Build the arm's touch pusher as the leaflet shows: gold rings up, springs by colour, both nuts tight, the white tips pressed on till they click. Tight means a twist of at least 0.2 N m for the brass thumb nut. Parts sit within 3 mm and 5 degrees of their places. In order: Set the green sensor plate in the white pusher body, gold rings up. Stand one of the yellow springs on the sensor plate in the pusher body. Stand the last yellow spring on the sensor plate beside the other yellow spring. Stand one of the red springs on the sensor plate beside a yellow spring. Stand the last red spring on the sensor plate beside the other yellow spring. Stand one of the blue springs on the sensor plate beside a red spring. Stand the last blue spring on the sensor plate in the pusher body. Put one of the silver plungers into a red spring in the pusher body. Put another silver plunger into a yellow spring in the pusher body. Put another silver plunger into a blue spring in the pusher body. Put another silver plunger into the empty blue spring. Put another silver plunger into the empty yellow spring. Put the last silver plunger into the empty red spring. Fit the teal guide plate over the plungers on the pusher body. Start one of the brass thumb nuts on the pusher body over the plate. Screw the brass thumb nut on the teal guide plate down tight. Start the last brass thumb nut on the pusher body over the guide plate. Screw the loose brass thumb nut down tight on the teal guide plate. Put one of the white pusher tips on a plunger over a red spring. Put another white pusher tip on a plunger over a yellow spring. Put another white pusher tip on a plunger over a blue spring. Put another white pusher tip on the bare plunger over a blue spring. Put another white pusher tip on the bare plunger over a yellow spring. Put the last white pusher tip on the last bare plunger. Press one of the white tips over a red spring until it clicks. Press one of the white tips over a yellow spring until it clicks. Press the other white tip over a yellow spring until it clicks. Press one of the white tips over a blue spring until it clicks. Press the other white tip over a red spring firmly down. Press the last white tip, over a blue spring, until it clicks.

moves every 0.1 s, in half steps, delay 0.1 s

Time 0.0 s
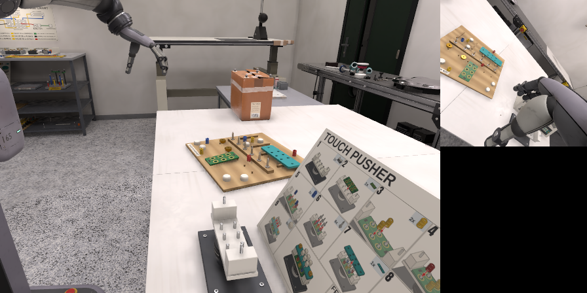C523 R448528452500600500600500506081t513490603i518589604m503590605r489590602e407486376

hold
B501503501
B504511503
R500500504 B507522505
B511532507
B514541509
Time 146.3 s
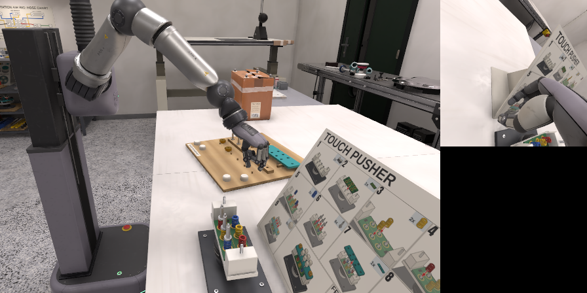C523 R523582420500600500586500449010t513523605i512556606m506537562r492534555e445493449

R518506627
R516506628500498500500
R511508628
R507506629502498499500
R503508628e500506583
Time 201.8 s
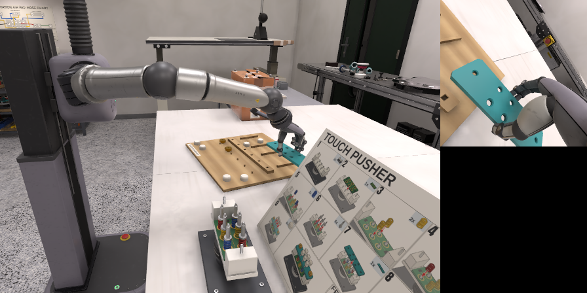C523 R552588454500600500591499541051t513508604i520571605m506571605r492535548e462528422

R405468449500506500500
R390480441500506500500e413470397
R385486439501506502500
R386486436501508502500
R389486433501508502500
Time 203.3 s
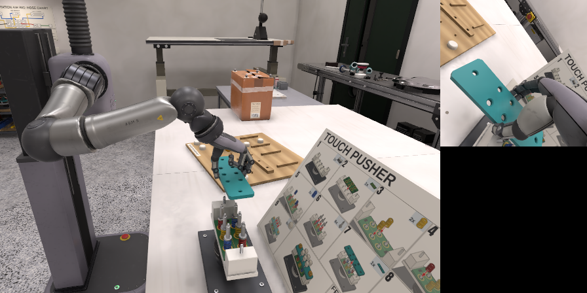C523 R506579393500600501597499524051t513507604i520571605m506571605r492535548e412554385

R501492377498506501500e507466495
R502496387498506501500e512464498
R502508415498506501500e513476500
R502520444
R500520475
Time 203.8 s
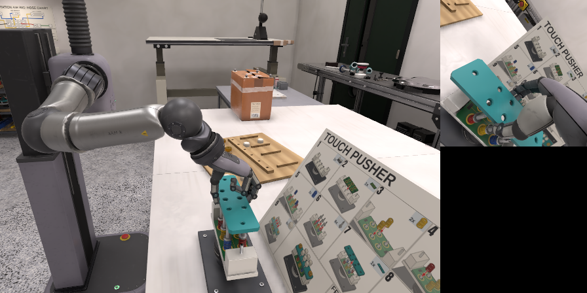C523 R506580370500600501598500520051t513507604i520571605m506571605r492535548e414548384

R499508492497502499500
hold
hold
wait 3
R499500503
R499500504
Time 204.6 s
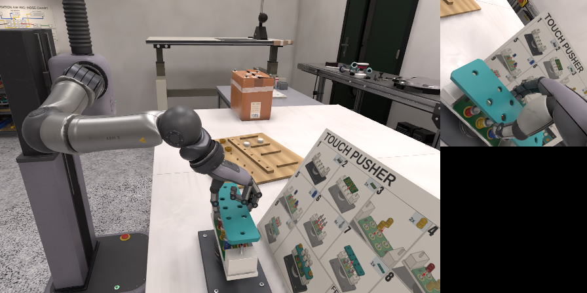C523 R506581369500600500598500519051t513507604i520571605m506571605r492535548e414548384

Rt500518498i501491500m499491499r500501499
hold
hold
R500506500503498501500
R499516498
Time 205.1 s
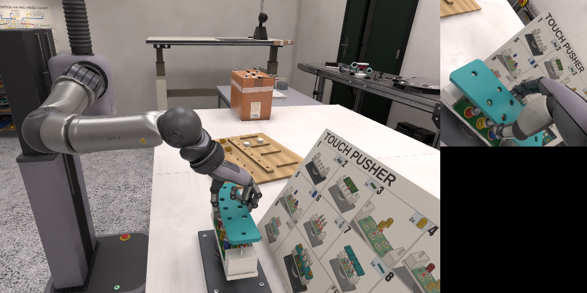C523 R506582369500600500598500519051t512508604i521571606m505571605r492536547e414548384

R499522498
R498522501
R499522503
R499522503
R499522503
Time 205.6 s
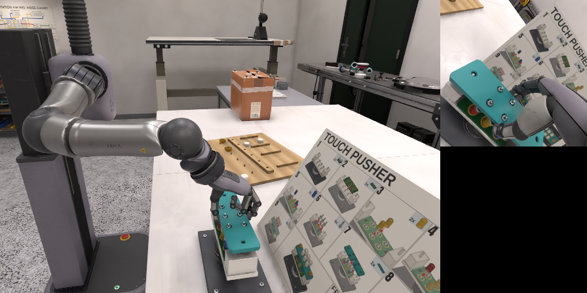C523 R506587368500600501598500520051t512508604i521571606m505571605r492536547e414548384

R499522503
hold
hold
hold
R499500503t501514499i499493499m500493499
Rt500505500i500498500m500498500
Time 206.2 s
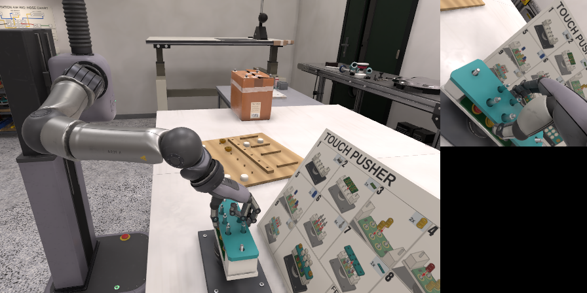C523 R506590368500600501598500520051t512508604i521571606m505571605r492536547e414549384

Rt500499500i500501500m500501500
Rt500498500i500502500m500502500
Rt500497500i500503500m500503500
Rt500496500i500504500m500504500
Rt500496500i500504500m500504500r500499504
Rr500497505
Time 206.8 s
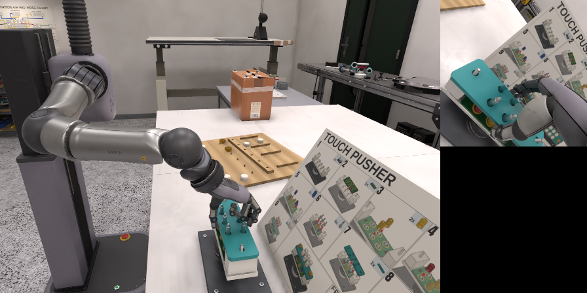C523 R506591369500600501598500520061t512502604i521576606m505576605r492536548e414549384

Ri499501500r500498506
Rr500499504
R501494502r500500503
R501482502r500500502
R499466504
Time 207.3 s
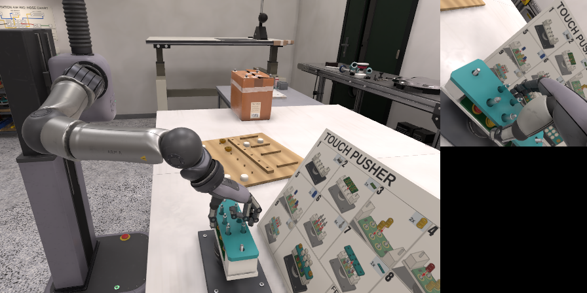C523 R506590368500600501598500520064t512501604i520577605m505577605r492534554e414549384

R498450524500494500500r500500501
R498442547500488500500
R499456581500480500500
R497478607500474500500
R496494622500472500500
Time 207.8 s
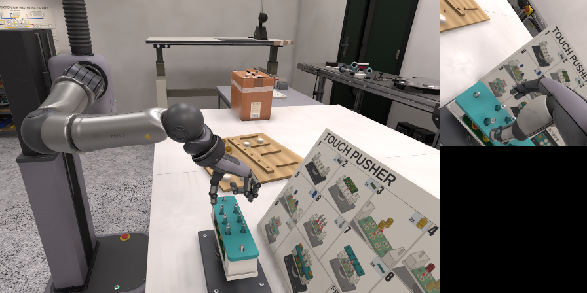C523 R506580381500600501595500530064t512501604i520577605m505577605r492534555e413549384

R496498627500470500500
R497498628500470500500
R497500630500468500500
R497500628502468499500
R497500628503468501500
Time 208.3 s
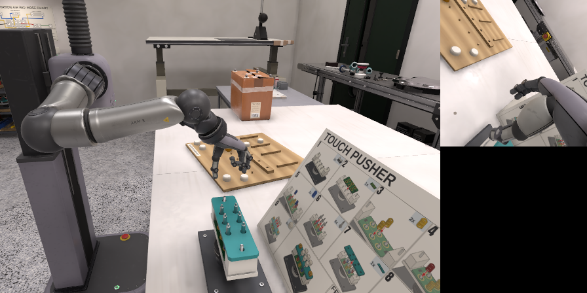C523 R505580409500600500586500552064t512501604i520577605m505577605r492534555e414547384

R498500628503470501500
R498504628500470500500
R496506627500470500500
R496506627500468500500
R496510627502468499500
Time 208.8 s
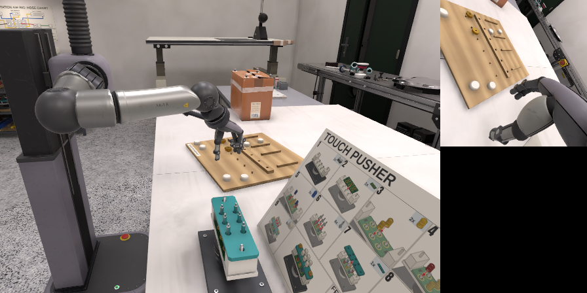C523 R505581438499600500571501571064t512501604i520577605m505577605r492534555e424535387

R498510628502470499500
R498514628502470499500
R496514627502470499500
R496516627501470497500
R498518626501470497500
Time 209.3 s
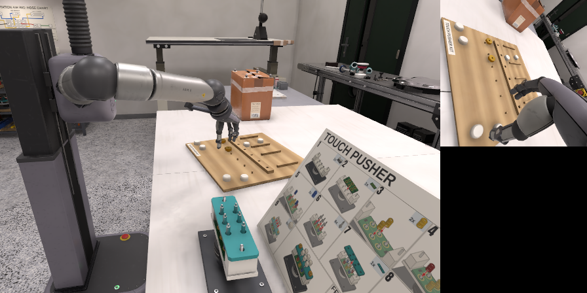C523 R504585466499600500552500585064t512501604i520577605m505577605r492534555e440522398

R498520628499470498500
R498520628500470500500
R498522626502470499500
R497524624502470499500
R497526624502470499500
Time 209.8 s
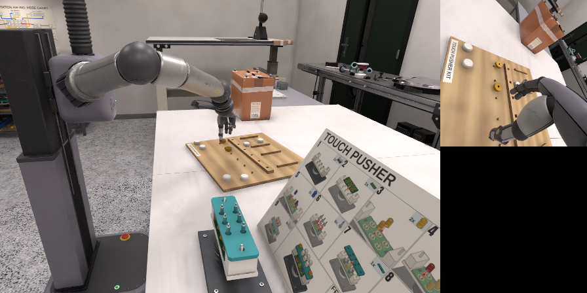C523 R503590494499600500530501595064t512501604i520577605m505577605r492534555e457519417

R496526627502470499500
R496526627502470499500
R495524625501470497500
R495524618501470497500e534546596
R496524608501474497500e526548593
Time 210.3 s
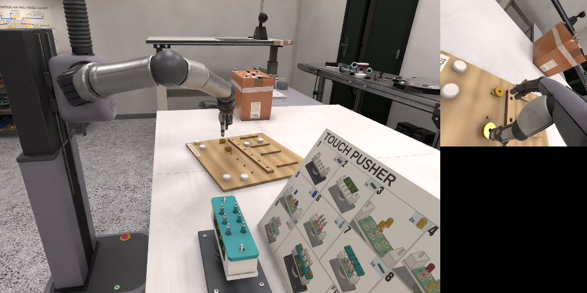C523 R503596522500600500507500600064t512501604i520577605m505577605r492534555e467526439

R496530580500480500500e517548572
R496534550500488500500
R498526524
hold
R499502503
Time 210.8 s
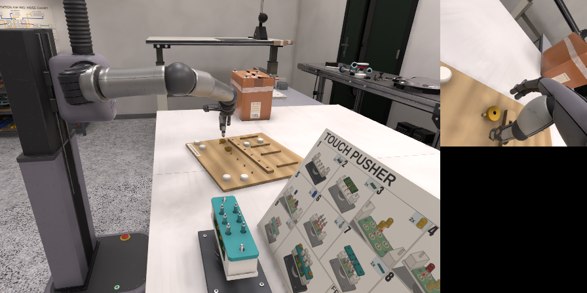C523 R503602533500600500497500600064t512501604i520577605m505577605r492534555e470534450

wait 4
R497498499
hold
hold
hold
R497522499t500504500i500497500m500496500
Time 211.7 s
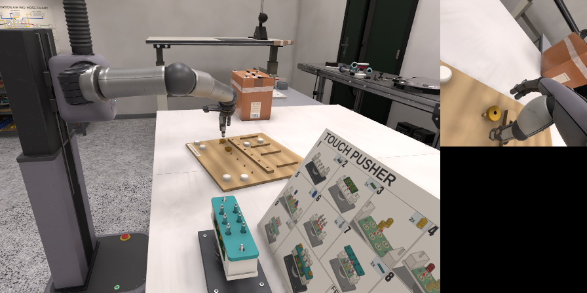C523 R502602533500600500498500600064t512501604i520577605m505577605r492534555e470534450

R497542499t500512500i500489500m500488500
R497554499t500512500i500489500m500488500
R498548501501500497500t500502500i500498500m500499500
R498532501t501505500i500498500m500498500
Rt500502500i500496500m500497500
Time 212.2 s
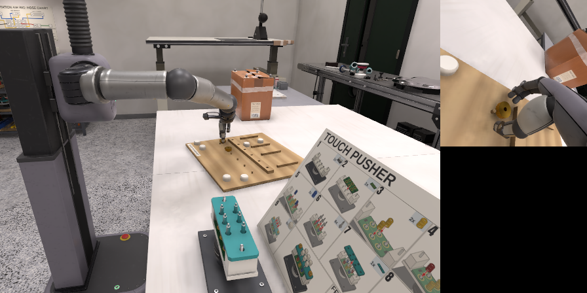C523 R502611533500600500498500600046t512510605i520569606m505568605r492534555e470539451

Rt500504500
Rt500503500i500498500
Rt501511498i500496499m500495498r500500498
Rt500502500i500498500m500498500r499500500
Rt500501500i500497500m500497500r500500501
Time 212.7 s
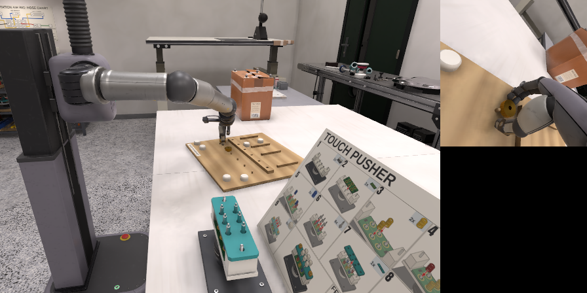C523 R502612533501600501498500600031t513519604i520562605m505562604r492534554e470539451

Rt500502501i500496500m500497501r500500501
Ri500495500m500496500
Rt500504500i500495500m500495500
Rt500505500i500495500m500495500
R498500501t500505500i500499500m500495500
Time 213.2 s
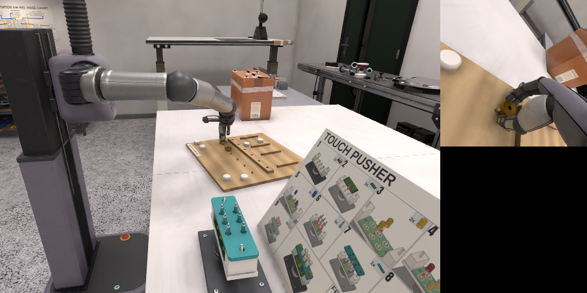C523 R502612533501600501498499600024t513521605i520557606m505557605r492534555e470539451

Rt500503499i500498499m500499499
Rt500508498i499496499m500497499r500500499
Rt501513496i499493498m500495498r500500497
R498494501t501514496i499492498m500494498
R498466501t501514496i499492498m500493497
R498434501r500500498
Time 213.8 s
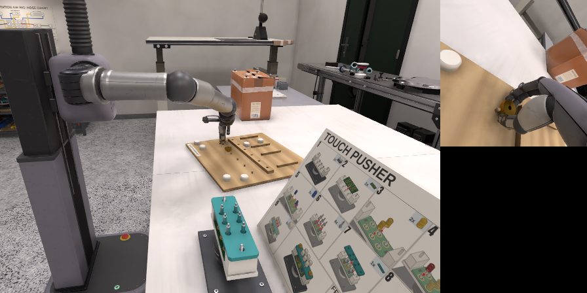C523 R502611533501600500498500600020t513523604i520556605m506556605r492534553e470538451

R496410501r500500498
R498406501i499492498r500500498
R498418501
R498436501t502514496r500500498
R496462501
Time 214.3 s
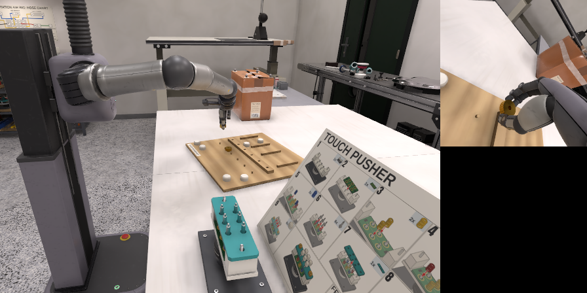C523 R502593532501600501498499600020t513523604i520556605m506555605r492534550e469527448

R499482503
Rm499494498r500501498
hold
hold
hold
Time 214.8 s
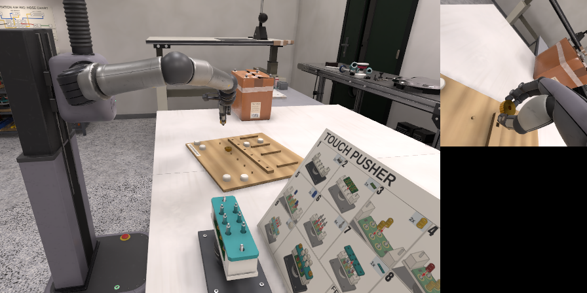C523 R502591533501600501498499600020t513523604i520556605m505555605r492535547e469526448

Rr500501499 B500492500
B500479500
B500465500
B500453501
B500445501
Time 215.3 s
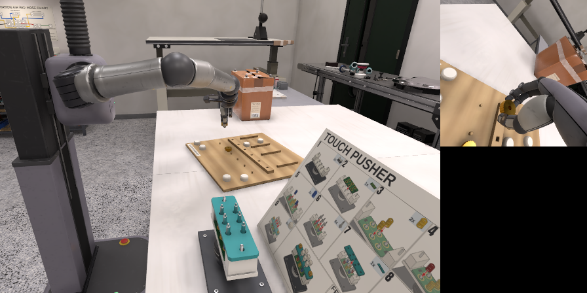C523 R505591520501600500498500600020t513523604i520556605m505555605r492536547e471526435

B500442501
B500442500
B500447500
B500456501
B500468501
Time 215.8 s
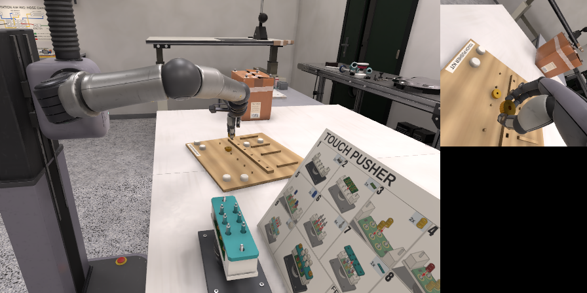C523 R511591490501600501497499600020t513523604i520556605m505555605r492536546e477526406

B500482500
hold
hold
hold
hold
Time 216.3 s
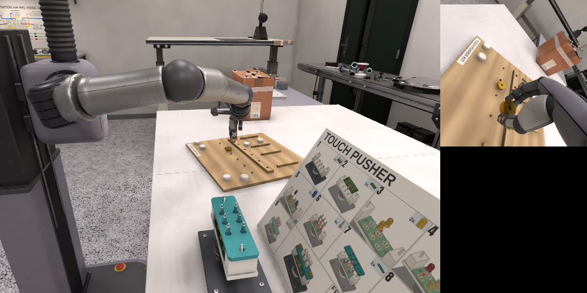C523 R512591487501600500497500600020t513523604i520556605m505555605r492536546e478526402

hold
hold
hold
R494494470500488500500t500514496
R493492437500474500500
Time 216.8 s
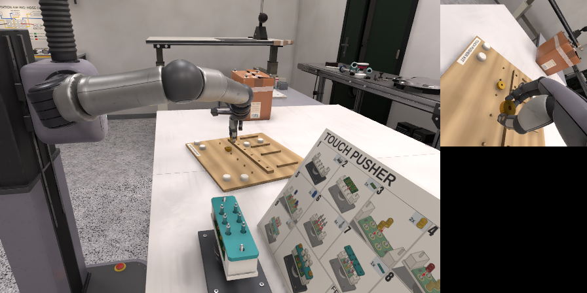C523 R511591485501600500495500600020t513523604i520556605m505555605r492536546e478527401

R491488408500464500500
R489488396500458500500
R488486392500456500500
R486486393498454501500
R488486392498454501500
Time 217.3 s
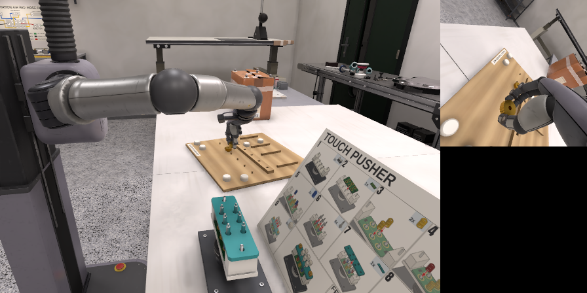C523 R510588462501600501465499594020t512523604i520556605m505555605r492536546e476529384

R488486392498454501500e481514445
R488486392500456500500e480510448
R487486390498456501500e479508452
R487486390498454501500
R488486392498454501500
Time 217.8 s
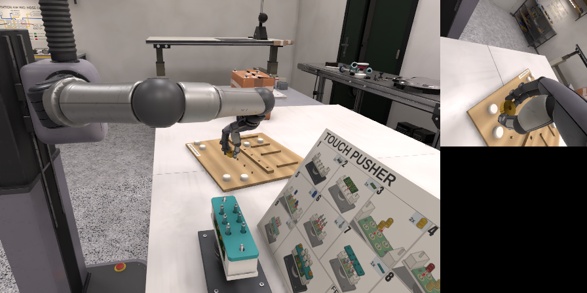C523 R507585437501600501435500576020t512523604i520556605m505555605r492536546e471531373

R488486392498454501500
R488486392498456501500
R488486392498456501500
R488486392498456501500
R490486391498454501500
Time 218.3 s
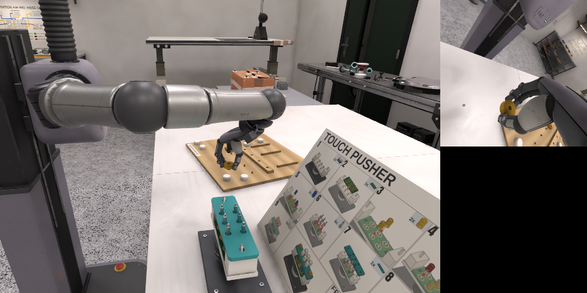C523 R505582413501600501413500549020t512523604i520556605m505555605r492536546e466530365

R490486391498456501500
R489488396498458501500
R490490404497460499500
R491504425497468499500e484488484
R493518449498478501500e491490493
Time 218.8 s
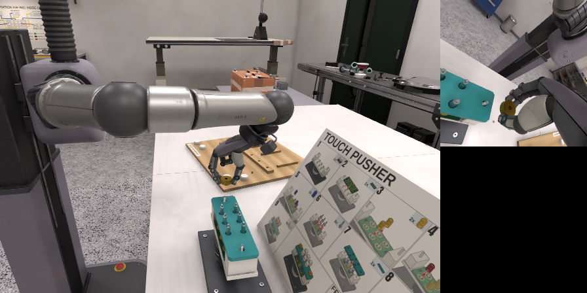C523 R503581391501600501402500520020t512523604i520556605m505555605r492536546e461529359

R495518474e497492499
Re500498500
hold
hold
R497506503
R495512504
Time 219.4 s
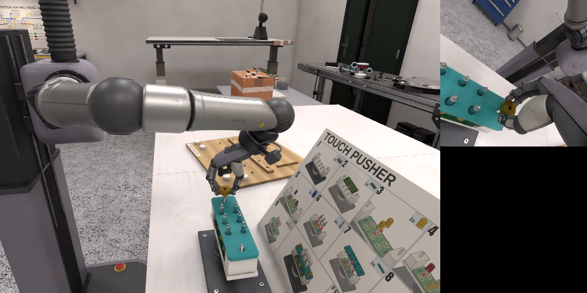C523 R503583387500600501401500515020t512523604i520556605m505555605r492536546e460528358

R497518503
R497516503
R499512503
hold
hold
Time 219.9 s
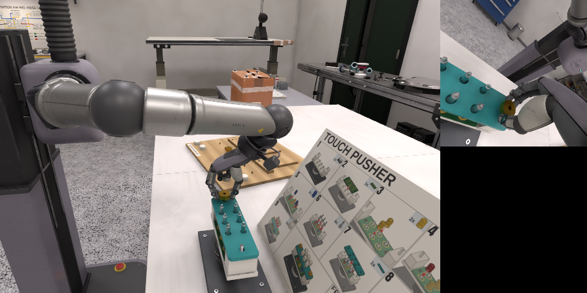C523 R503587387500600501401500515020t512523604i520556605m505555605r492536546e461529359

R498500501499522498500
R498500501500550500500t502514496i498491498
R498500501500584500500
R498500501500606500500
R499500503500620500500
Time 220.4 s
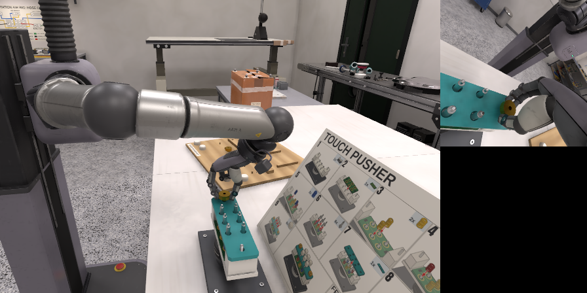C523 R503587387500600500412500548020t512523604i519556605m505555605r492536546e456530354

R499500503502624499500
R498500501502626499500
R498500501503626501500
R499500503503628501500
R499500503503626501500
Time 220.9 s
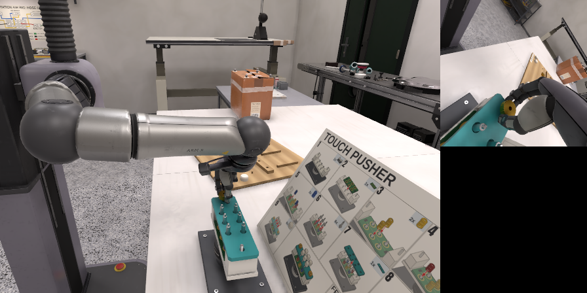C523 R503587387500600500488500599020t512523604i519555605m505555605r492536546e437536341

R499500503502626499500
R499500503502626499500
R499500503502626499500e434532487
R499500503502626499500
R499500503499626498500
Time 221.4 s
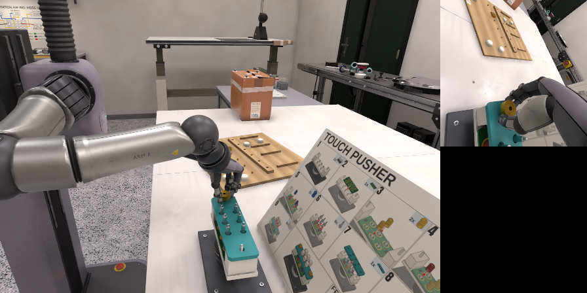C523 R502587387499600500576501565020t511523604i519555605m505555605r492536546e420545336

R499500503499626498500
R499500503499626498500t505514496
R501500502501628497500
R501500502499628498500
R499500503499628498500
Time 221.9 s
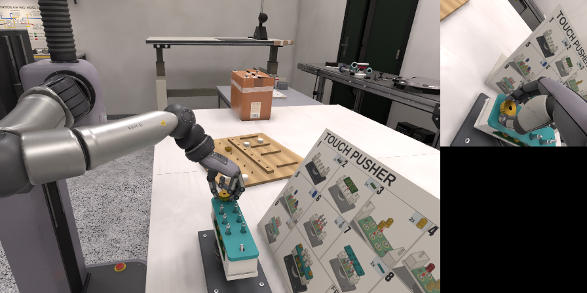C523 R502587387499600501597501474020t513523604i519556606m505555605r492536546e430540338

R501500502497626499500
R501500502498626501500
R501500502498626501500
R499500504498624501500
R499500504498606501500e565460560
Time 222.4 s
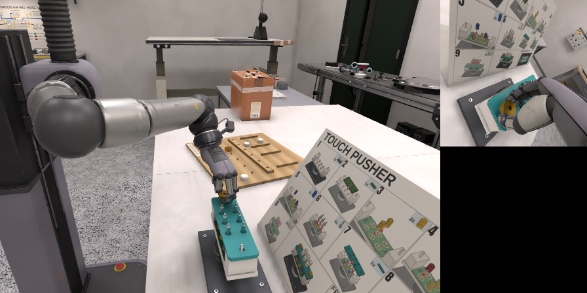C523 R502587387500600501533501406020t513523604i519556606m505555605r492536546e452530351

R499500503498584501500t501515496m501495499e545454550
R501498502498552501500
hold
R501500502500508500500
hold
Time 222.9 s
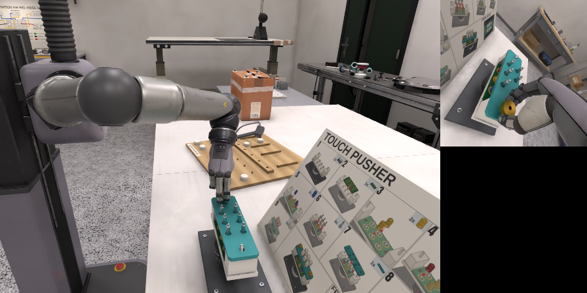C523 R502587387500600500485500401020t512523604i519556606m506556605r492536546e458524357

hold
Rt503511497i499493498m499495498
Rt501504499i500498499m500498499
Rt500499500i500501500m500501500e499488503
Rt500498500i500502500m501502500
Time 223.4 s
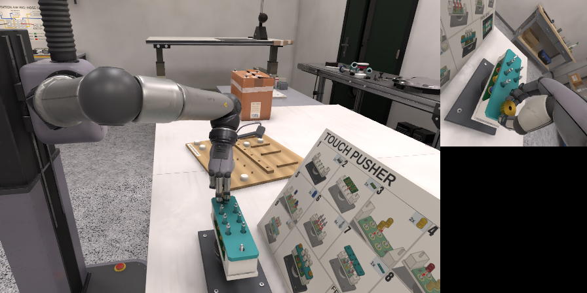C523 R503587387500600500485500401022t512522604i520557605m506556605r492536546e458524357

Rt500497500i500503500m500503500
Rt500496500i500504500m500504500
Ri500504500m500504500r500499504
R498498501t501498500m500503500r500498506
Rt501499500i500501500r500498507
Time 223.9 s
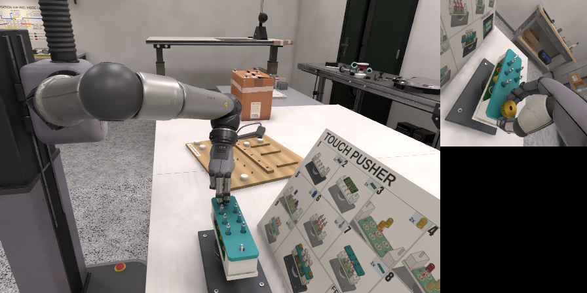C523 R503587388500600500485500401031t512518604i520562606m506562605r492535550e458523358

Rm499500500
R499498503500496500500r500500503e499490503
R499498503500476500500e491478499
R498498501500450500500
R498498501500418500500
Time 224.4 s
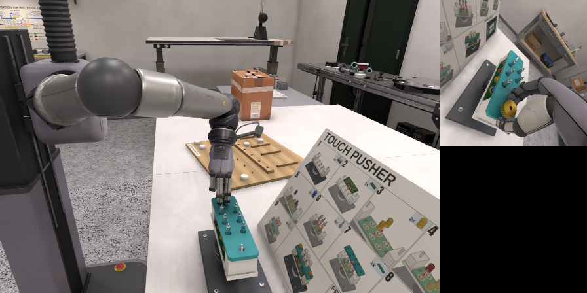C523 R503587388500600500499500400032t512517604i520562606m505562605r492534555e456520357

R498498501500394500500
R498498501499380498500
R499498503499376498500
R497498503499376498500
R499500503499374498500
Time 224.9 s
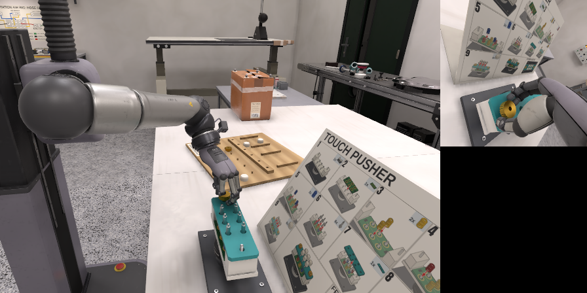C523 R503587387500600501577501436032t512517604i520562606m505562605r492534555e439530342

R499500503499374498500
R499500503499374498500
R501498502497374499500
R500498500499374498500
R500500500499374498500
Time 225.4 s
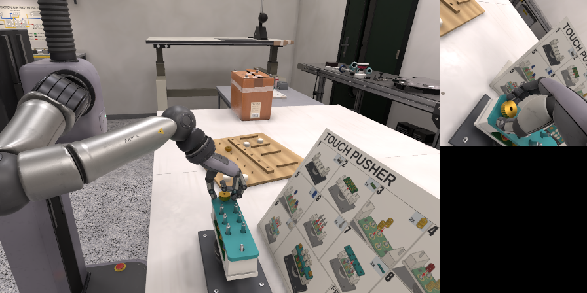C523 R502587388499600500596501528032t512517604i520562606m505562605r492534555e420553337

R500500500501374497500
R503498501501374496500
R503496501501374497500
R501496502499374498500
R501496502499374498500
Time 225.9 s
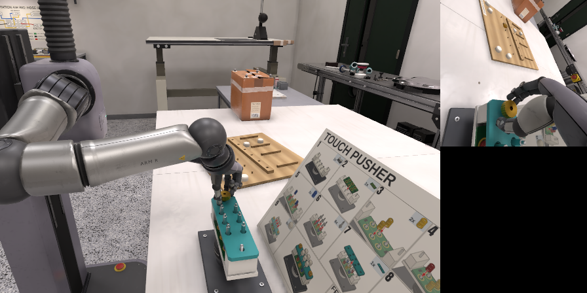C523 R502587387500600500530501595032t512517604i520562606m505562605r492534555e429541338

R501496502502374499500e602398549
R499496504502374499500
R500498506502372499500
R500498506502372499500
R499498504500374500500
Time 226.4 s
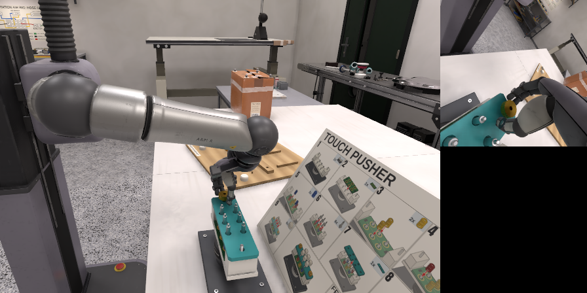C523 R503587387501600500437500578032t512517604i520562606m505562605r492534555e451524352

R499498503500378500500
R499498503500394500500
R499498503500416500500
R499498503500450500500
hold
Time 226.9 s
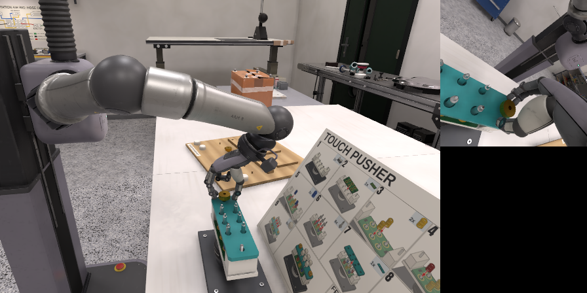C523 R503587388500600501401500514032t512517604i520562606m505562605r492534555e461520362

hold
hold
R497500499t500504500i500495500m500496500
Rt500505500i500494500m500495500
R495500498i500494500m500495500
R496498499500502500500t500504500i500496500m500496500
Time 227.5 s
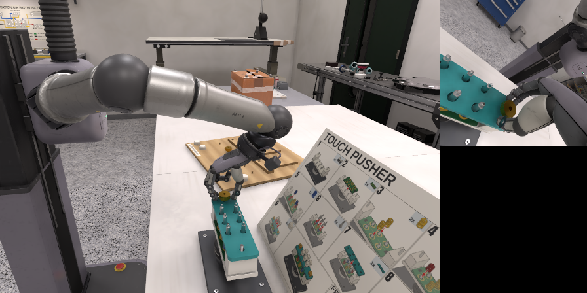C523 R502587387500600501401500512025t512520604i520557606m505558605r492534555e461520362

R496498499500522500500i500498499m500499499
R498498501500548500500t501509498i500496499m500497499r500500498
R497498499500580500500t502515496i499494498m500495498e470516462
R498498501500604500500t503515496m500494498r500500497
R498498501500616500500i499494499m500493498
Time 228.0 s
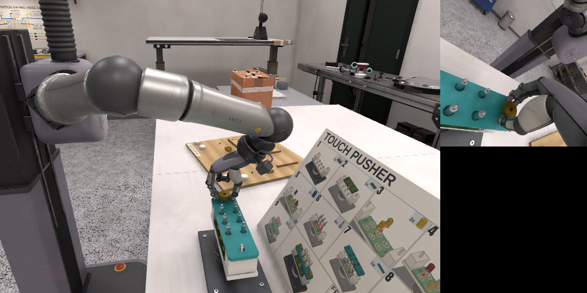C523 R502587387501600500410500544020t511522604i520555605m505556605r492534553e457522357

R498498501500620500500t503514496i499493498m500492497r500500498
R498498501500622500500t503515496i499492498r500500498
R498498501502624499500t503514496m499491497r500500498
R497498499502624499500r500500498
R498500501502622499500
